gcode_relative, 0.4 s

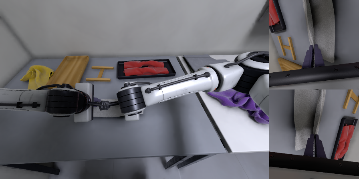R 457 13 40, 57 2 -82, 82 3 57, 5. L 452 175 39, 57 2 -82, -82 -3 -57, 5. Base. Head 0 48. Camera 149 0 468, 67 0 -74, 0 -100 0

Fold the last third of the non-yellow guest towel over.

T1 G91 G1 X-6.5 Y-0.2 Z0.3 A0.0 B0.0 C0.0 S5.9
T2 G91 G1 X-3.5 Y-0.4 Z-0.6 A0.0 B0.0 C0.0 S20.0
